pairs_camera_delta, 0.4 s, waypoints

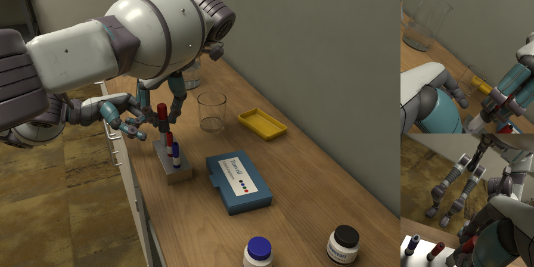R -88 -41 813, 2 81 59, -99 9 -9, 16, tips 26 40 153, 33 77 155, 9 75 154. L -132 -15 854, 83 54 -14, -46 52 -72, 27, tips 22 -25 153, 22 -90 154, 8 -54 93. Base. Camera 556, -2 -81 -58

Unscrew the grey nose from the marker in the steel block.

R: position x=+0 y=+2 z=+0 rotation rx=-1.3 ry=-35.4 rz=-25.5 grip=-14 thumb thumb_x=-3 thumb_y=+28 thumb_z=-11 index index_x=-2 index_y=-15 index_z=-5 middle middle_x=+0 middle_y=-12 middle_z=-5 | L: position x=-1 y=+0 z=+0 rotation rx=+0.7 ry=+0.4 rz=+0.2 grip=-1 thumb thumb_x=+0 thumb_y=+0 thumb_z=+0 index index_x=+0 index_y=-1 index_z=+0 middle middle_x=+0 middle_y=+0 middle_z=+0 | base forward=+1 left=+0 turn_left=+0.0
